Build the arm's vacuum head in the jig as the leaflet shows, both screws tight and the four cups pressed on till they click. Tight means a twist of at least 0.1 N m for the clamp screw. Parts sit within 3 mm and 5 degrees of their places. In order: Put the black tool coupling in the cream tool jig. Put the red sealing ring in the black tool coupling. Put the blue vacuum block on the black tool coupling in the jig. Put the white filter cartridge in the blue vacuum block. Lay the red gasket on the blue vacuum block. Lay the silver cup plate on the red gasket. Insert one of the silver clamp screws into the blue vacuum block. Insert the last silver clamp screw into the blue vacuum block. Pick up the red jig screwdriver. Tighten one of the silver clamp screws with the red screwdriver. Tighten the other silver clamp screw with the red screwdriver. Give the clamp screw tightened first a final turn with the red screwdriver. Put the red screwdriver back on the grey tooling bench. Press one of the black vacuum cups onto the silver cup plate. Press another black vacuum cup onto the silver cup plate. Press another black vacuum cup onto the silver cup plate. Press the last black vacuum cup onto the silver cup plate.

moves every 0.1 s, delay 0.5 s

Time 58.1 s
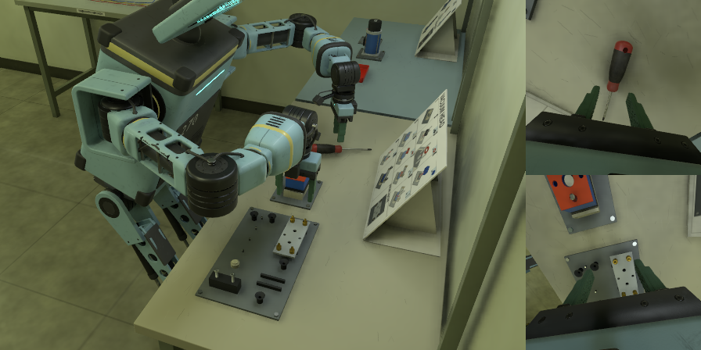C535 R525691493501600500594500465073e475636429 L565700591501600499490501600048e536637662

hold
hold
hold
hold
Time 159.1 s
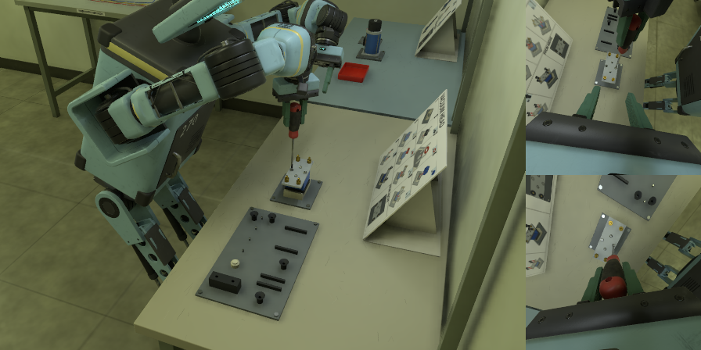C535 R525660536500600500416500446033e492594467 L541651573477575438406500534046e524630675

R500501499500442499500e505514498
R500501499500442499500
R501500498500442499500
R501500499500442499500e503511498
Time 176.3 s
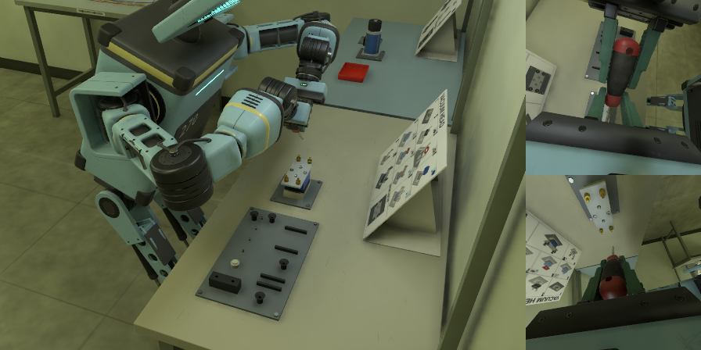C535 R524655527523570567406499533033e469625426 L525660530477575437406500535026e546628640

R495487487
R493481482
R491476477e478490490 L503501505501502497500
R490473474e476490490 L509505514502505494500
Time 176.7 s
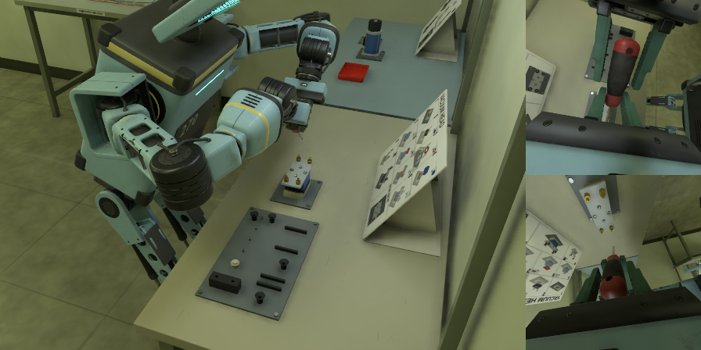C535 R524655527523570567406499534047e469625425 L525660530477575438406500535026e546628640

R489485475495495497490 L517509525504510490500
R487509479488488492500 L526514536507515486500e492498521
R487525485483482489500 L531515543509518483500
R488531489481479489500 L532516546510519483500
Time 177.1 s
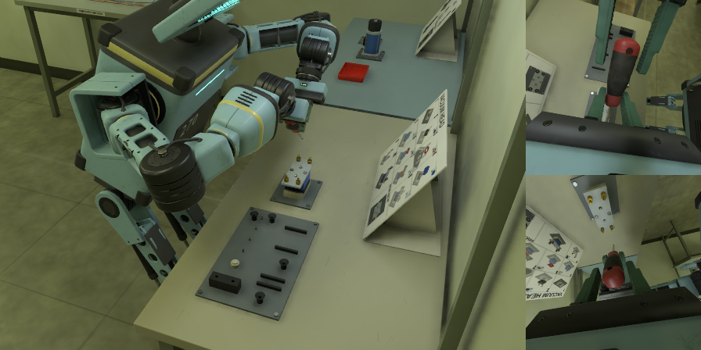C535 R522648521524570567406499534047e462622422 L525660530477575438406500535026e546628641

R490532493480477490500 L532517546510521484500
R491531494480476491500 L533516547511522485500
R491530493481475492500 L533516547511522486500e491499516
R491529493482475493500 L533516546512522487500e492499514
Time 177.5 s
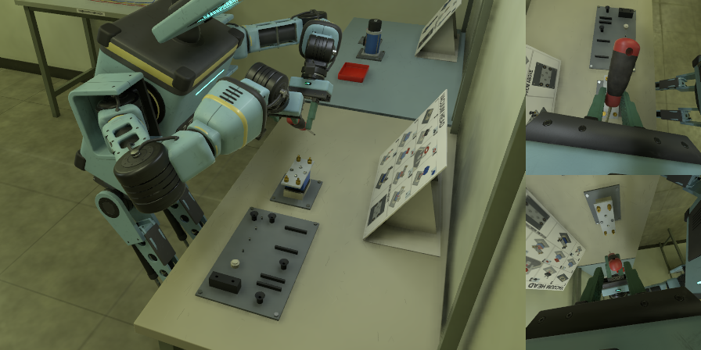C535 R517646510522575562403510522037e455622419 L534664543481583448415513552026e543628649

R491529493482475494500 L532518545512523488500e493500511
R491530493483474496500 L531523544513523489500
R491529493484473498500 L527531539513522491500
R492529493484472499500 L521540531512521493500
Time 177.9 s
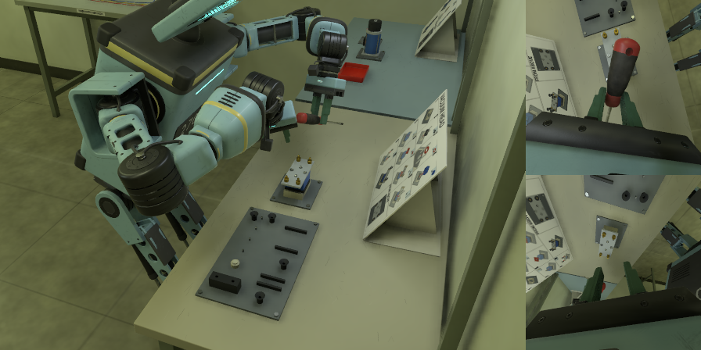C535 R513659507515588545405526481037e459624420 L547671564488594467440520578026e538629658

R492530493484472500500e518501510 L514548520509515495500
R492531494485472501500 L506552509505508497500
R493534495488477502500 L502549502e502515496
R494541496492486502500 L501540500
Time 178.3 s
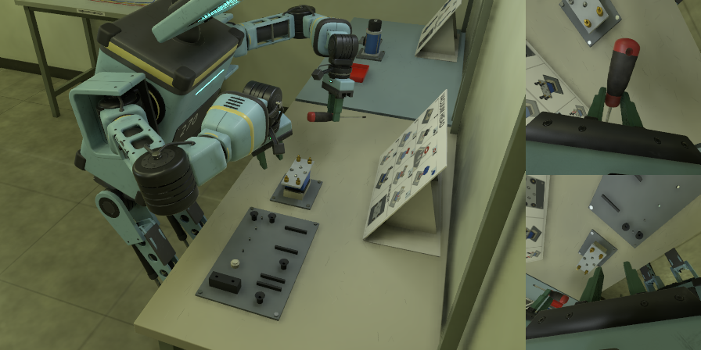C535 R509672503509596526423523440037e465626423 L560681583496599488473511596026e535631662

R495540497496493501500 L500529499
R497531498 L499518500
R499517499 L499508500
R499507500
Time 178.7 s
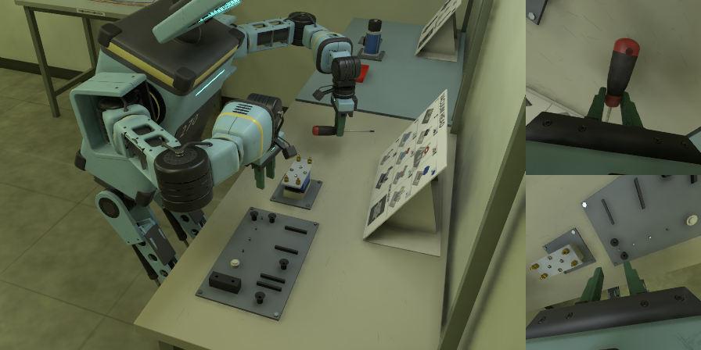C535 R506686500502600505456505410037e472628427 L565702591500600500492500600026e536638661

hold
R500500500 L500500500
hold
hold
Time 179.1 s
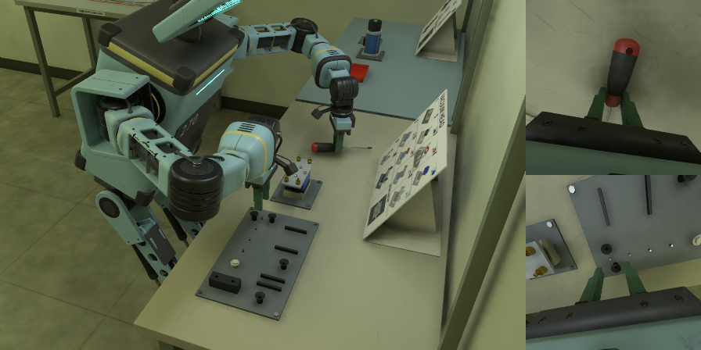C535 R504701499500600500465500406037e474635428 L565713591500600499492501600026e536641660

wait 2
R494502503 L500500500500500500518
R487506505 L500499500
R487514505 L500495500
R492520504 L500488500
R496518502e502507502 L500480500
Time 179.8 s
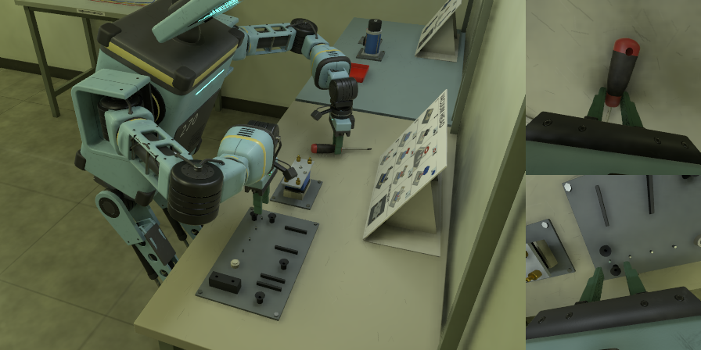C535 R504701499500600500465500406037e474635428 L565713591500600499492501600026e536641660

R499512500500500500463 L500473499
R500505500 L495463495
L489456490
L484455487e504481494
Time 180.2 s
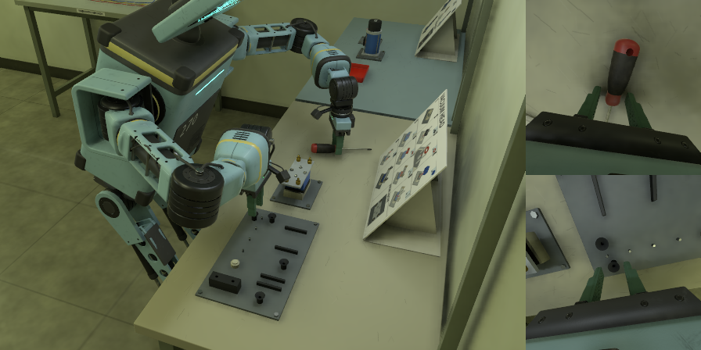C535 R499707501500600500465500406037e474639428 L565711591500600499492501600044e536640661

L482459485501500501500e506481490
L485469487
L490480491
L494491496
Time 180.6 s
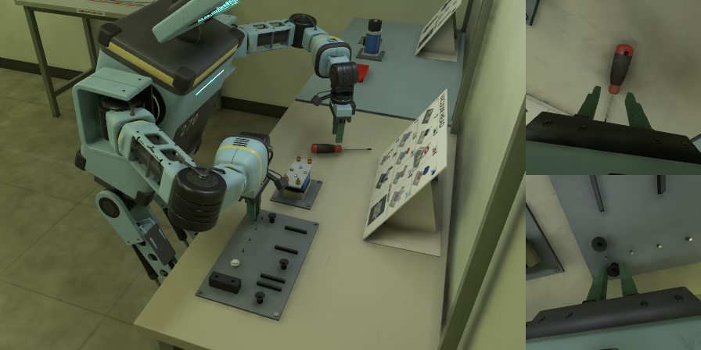C535 R499710501500600500465500406022e474640429 L563695589501600499492501600044e536635661

L498497499
hold
hold
R500491500
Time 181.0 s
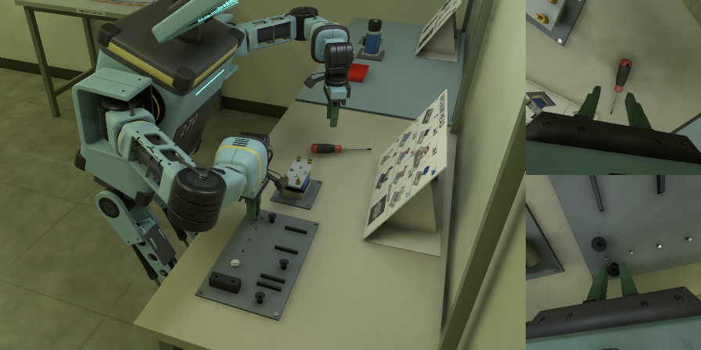C535 R499710501500600500465500406022e474640429 L557681583500600500492500600044e538629658

R501480500
R502468501
R505461503
R512459507
R519462511500499501500e514475512
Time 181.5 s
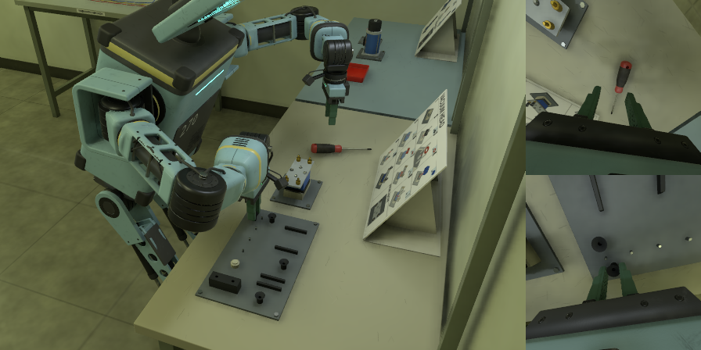C535 R499710501500600500465500406022e474639429 L556681583500600500492500600044e538629658

R528470516
R535479520
R538488522
R539493522
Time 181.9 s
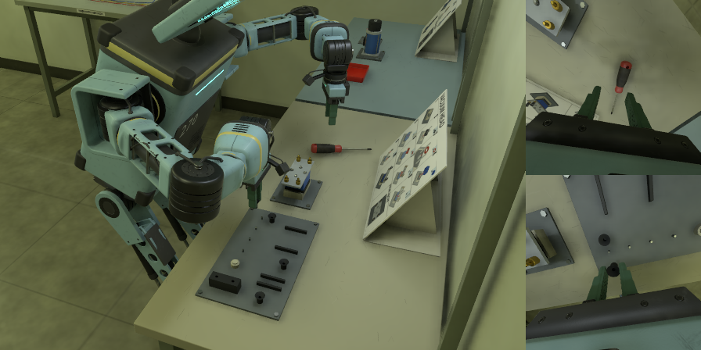C535 R501695502501600500465500406022e475631429 L556680583500600500492500600044e538629658

R537500522
R533506519
R521512512
R509514505
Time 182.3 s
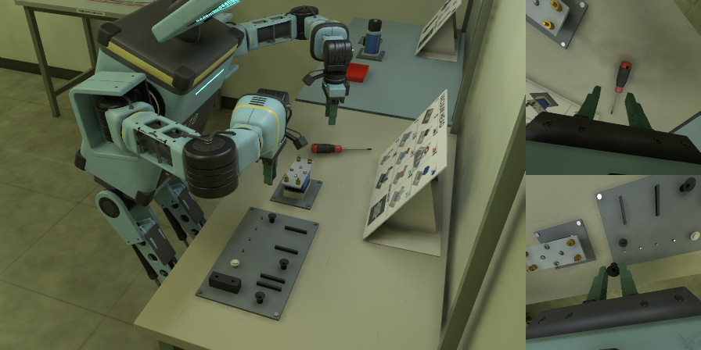C535 R513683510499600500465500406022e485625439 L556681583500600500492500600044e538629658

R502509500
hold
R499501500
hold
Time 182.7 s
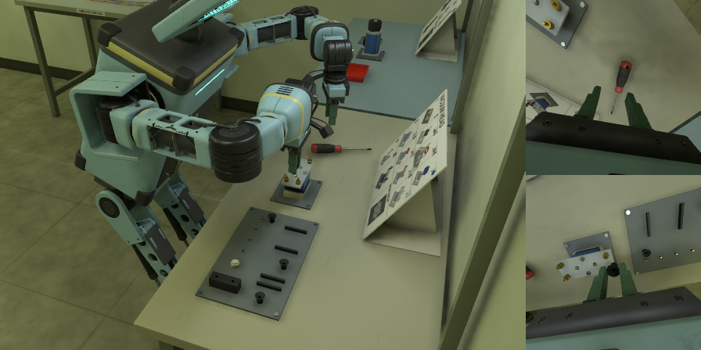C535 R528684519499600500465499406022e494627450 L556681583500600500492500600044e538629658

hold
hold
hold
R500501501502500499500
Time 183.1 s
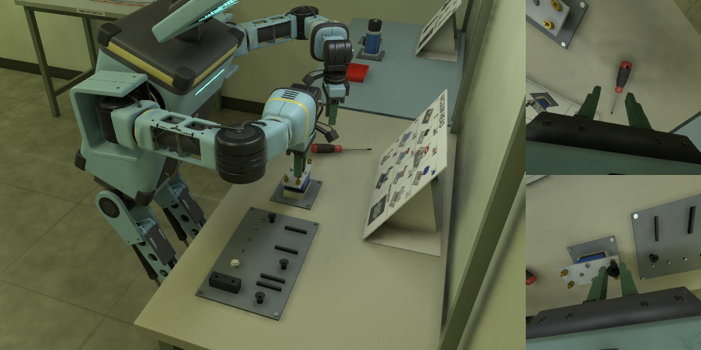C535 R529687519500600500465500406022e494628450 L556680583500600500492500600044e538629658

R500503502504500498500
R499504502505500498500
R499505501504500499500e496502494
R500506500
R500505500
